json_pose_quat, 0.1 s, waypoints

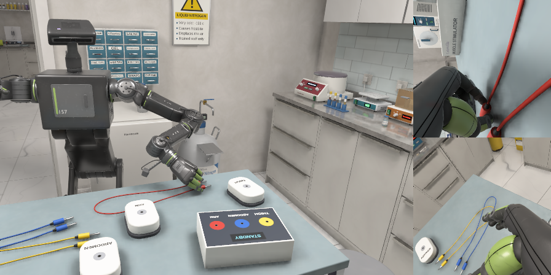R 469 -154 365, 43 69 -58, 66 -68 -32, 96, tips 15 -12 123, 21 106 124, 4 106 125, -13 107 122, -28 104 102. L 420 497 13, -22 67 -71, -95 -32 0, 7, tips 15 -32 124, 15 -64 126, 6 -43 75, -10 -40 66, -21 -39 60. Base. Camera 1469 340 608, -92 16 -35, 16 99 3
{"right": {"position": [0.469, -0.154, 0.365], "rotation": [0.301, -0.847, -0.266, -0.349], "gripper": 0.096, "thumb": [0.015, -0.012, 0.123], "index": [0.021, 0.106, 0.124], "middle": [0.004, 0.106, 0.125], "ring": [-0.013, 0.107, 0.122], "little": [-0.028, 0.104, 0.102]}, "left": {"position": [0.420, 0.497, 0.013], "rotation": [0.224, -0.750, 0.541, 0.310], "gripper": 0.007, "thumb": [0.015, -0.032, 0.124], "index": [0.015, -0.064, 0.126], "middle": [0.006, -0.043, 0.075], "ring": [-0.010, -0.040, 0.066], "little": [-0.021, -0.039, 0.060]}, "base": [0.000, 0.000, 0.000]}

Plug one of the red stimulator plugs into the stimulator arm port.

{"right": {"position": [0.468, -0.153, 0.366], "rotation": [0.300, -0.847, -0.266, -0.350]}, "left": {"position": [0.419, 0.497, 0.011], "rotation": [0.223, -0.751, 0.537, 0.313], "gripper": 0.000, "index": [0.016, -0.055, 0.125], "ring": [-0.009, -0.040, 0.066]}}
